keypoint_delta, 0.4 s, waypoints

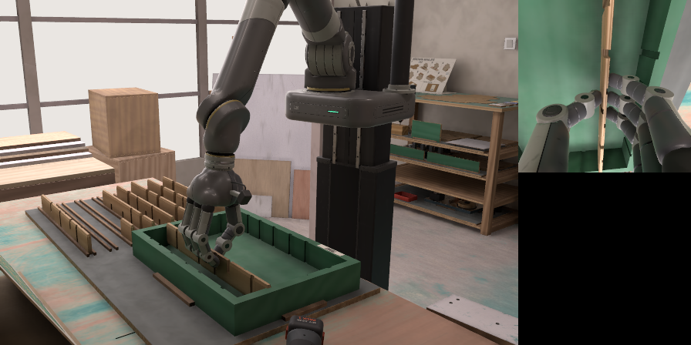R -97 428 1026, -10 99 -6, -81 -11 -58, 3, tips 0 -15 175, 30 11 178, 0 11 178, -30 11 178. Base. Camera 502, 0 25 97, 100 0 0

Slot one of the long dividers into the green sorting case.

R501507500496499497504500503t500520490i500488495m500488495r500488495 B500500500
